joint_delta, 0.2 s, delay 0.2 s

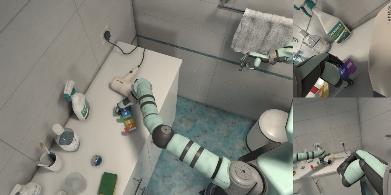R joints 70 61 -28 120 -110 57 -121, 487 -34 260, -19 84 -51, 95 28 10, 0, tips 18 37 68, 15 40 104, 5 37 63. L joints 93 59 -92 53 -148 103 -105, 649 485 18, 0 9 -100, -3 -100 -9, 38, tips 13 -13 105, 18 -63 106, 3 -63 106. Torso joints 171. Camera 29 556 1195, 47 -15 -87, -40 -91 -6

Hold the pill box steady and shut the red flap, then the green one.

R507495489504477500517500t500501500i500500501m500500500 L509494492492501521501482t503470491i499519494m500511496
